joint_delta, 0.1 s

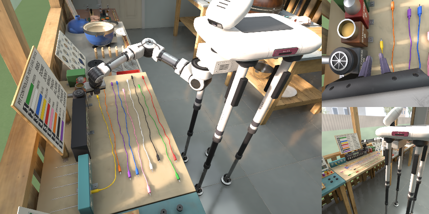R joints 53 105 -99 88 77 -90 113, 830 -199 88, 15 -48 -87, -97 -22 -5, 23. Torso joints 602. Base. Camera 766 849 882, -25 -70 -67, -96 29 5

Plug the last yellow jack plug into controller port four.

R514480486471485510508500 B500500500
